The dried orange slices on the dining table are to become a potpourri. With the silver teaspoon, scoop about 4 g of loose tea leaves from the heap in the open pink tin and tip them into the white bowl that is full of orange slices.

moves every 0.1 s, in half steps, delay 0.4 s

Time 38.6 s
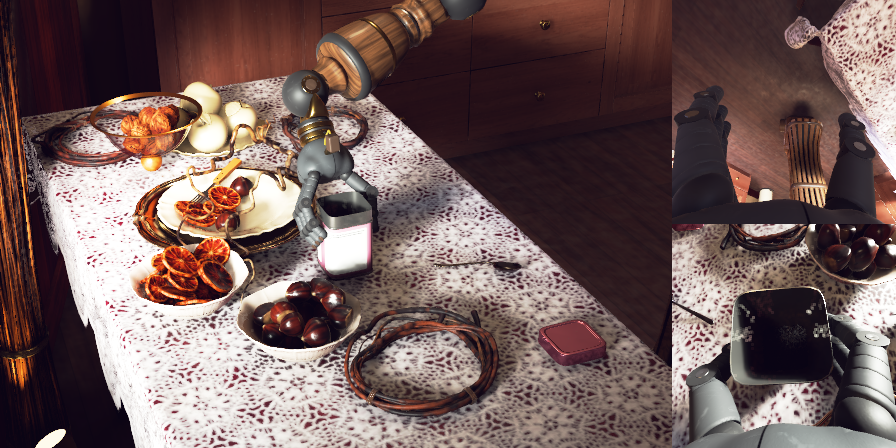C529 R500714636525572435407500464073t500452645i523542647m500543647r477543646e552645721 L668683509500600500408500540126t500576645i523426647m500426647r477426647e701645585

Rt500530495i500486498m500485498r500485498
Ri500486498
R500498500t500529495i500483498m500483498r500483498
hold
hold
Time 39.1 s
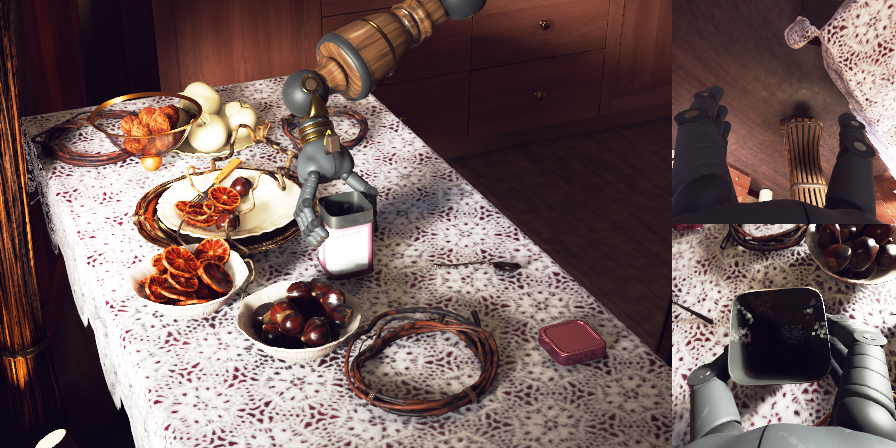C529 R500714636525572435407500464069t500454645i523540647m500541647r477541647e552645722 L668683509500600500408500540126t500576645i523426647m500426647r477426647e701645585

hold
hold
hold
R500496503
hold
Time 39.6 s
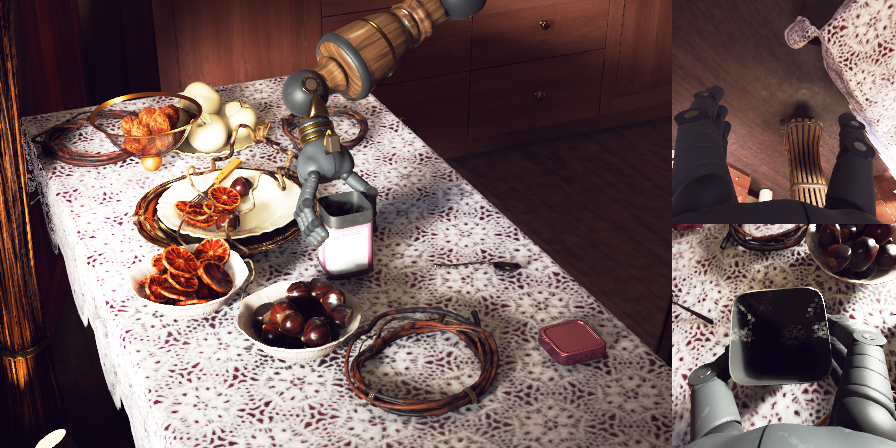C529 R500714636525572435407500464067t500455645i523539647m500540647r477540647e552645722 L668683509500600500408500540126t500576645i523426647m500426647r477426647e701645585

R500498500
hold
hold
hold
hold
R501488502
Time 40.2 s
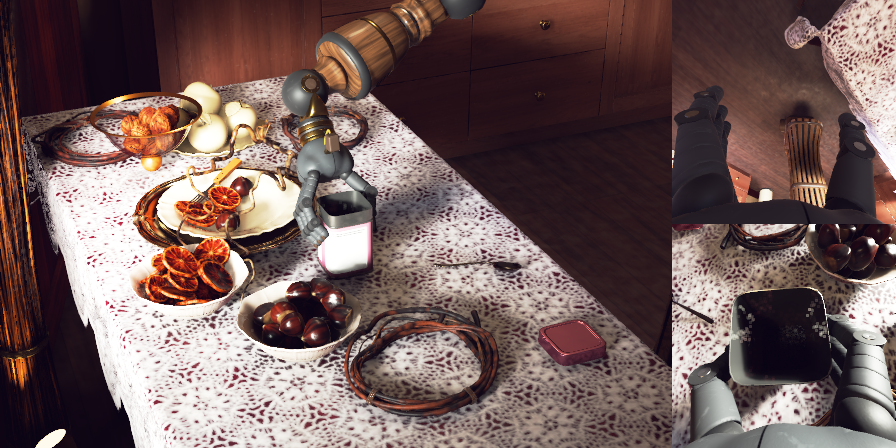C529 R500714636525572435407500464067t500455645i523539647m500540647r477540647e552645722 L668683509500600500408500540126t500576645i523426647m500426647r477426647e701645585

R501478502
R500466500501500502500
R500458500503498503500
R502462499503492507500
R502472499504488515500
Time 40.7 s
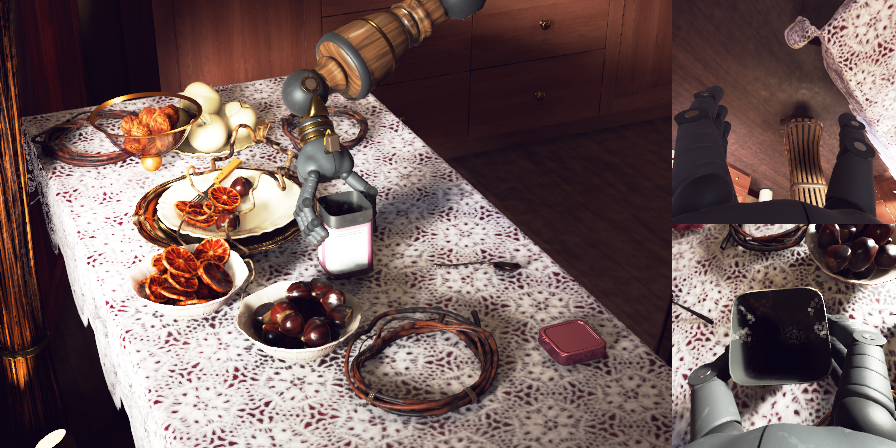C529 R500712636525572435407500464067t500455645i523539647m500540647r477540647e551644723 L668683509500600500408500540126t500576645i523426647m500426647r477426647e701645585

R502484496508484519500
R502494496510480525500
R502498493511478527500
R502500496511480527500
R502498493511480527500
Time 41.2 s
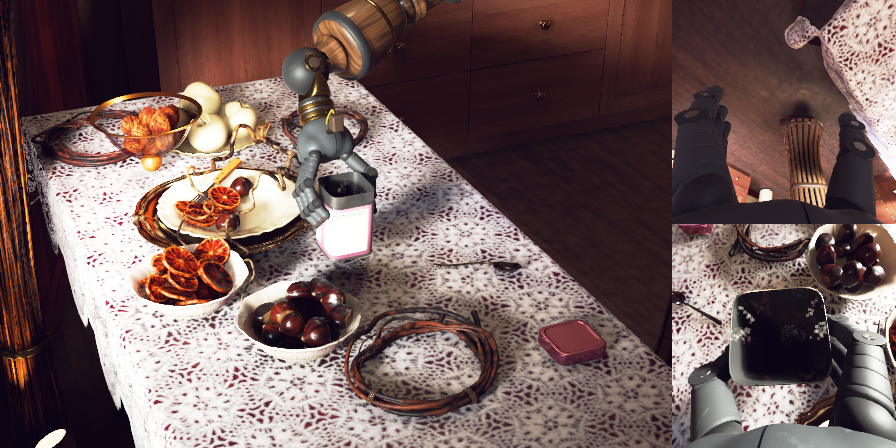C529 R500705636524575438409495459067t500455645i523539647m500540647r477540647e549638726 L668683509500600500408500540126t500576645i523426647m500426647r477426647e701645585

R503498495511478527500
R503500495510478528500
R501500494511480530500
R503500495513480528500
R503498495511480527500
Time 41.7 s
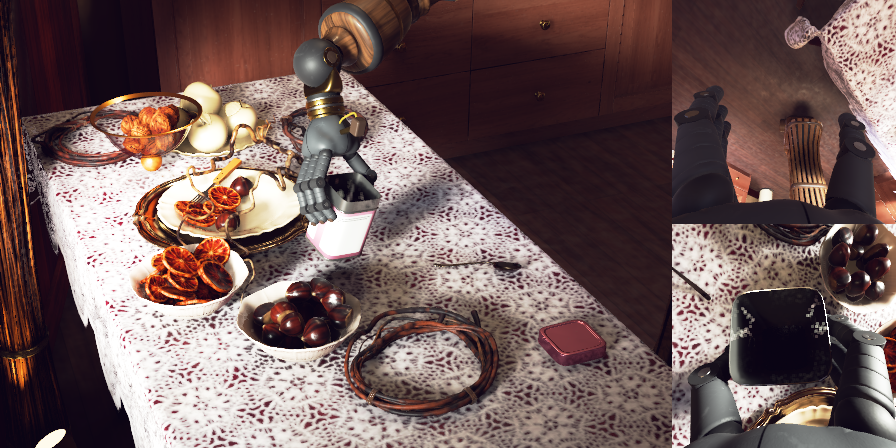C529 R500705635515586451422480441067t500455645i523539647m500540647r477540647e548638726 L668683509500600500408500540126t500576645i523426647m500426647r477426647e701645585

R503500495511480527500
R503500495511478527500
R503500495511478527500
R505498496511480527500 L501498502
R505498496510480528500
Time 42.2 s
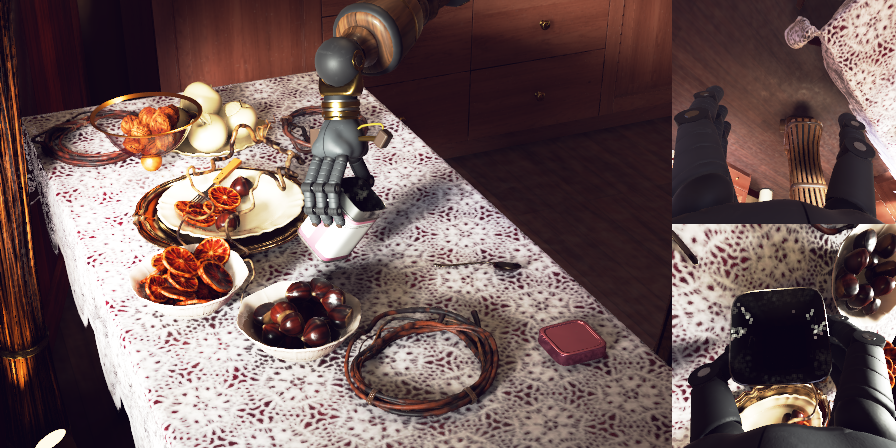C529 R501706633500593463442469424067t500455645i523539647m500540647r477540647e550641725 L668683509500600500408500540126t500576645i523426647m500426647r477426647e701645585

R503500495510480528500 L500498500
R501504494511480527500 L500500500
R502502496513480528500
R505500496513478528500
R505500496511478527500 L501498502
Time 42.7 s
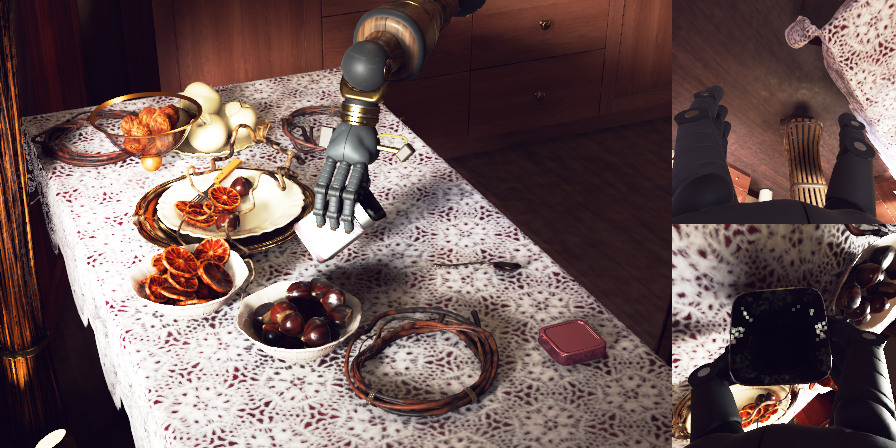C529 R501706632482594471468466412067t500455645i523539647m500540647r477540647e552645724 L668683509500600500408500540126t500576645i523426647m500426647r477426647e701645585

R505502496511480527500 L503498503
R505502496510480528500
R503502495510478528500
R503502495511478527500
R505502496513480528500
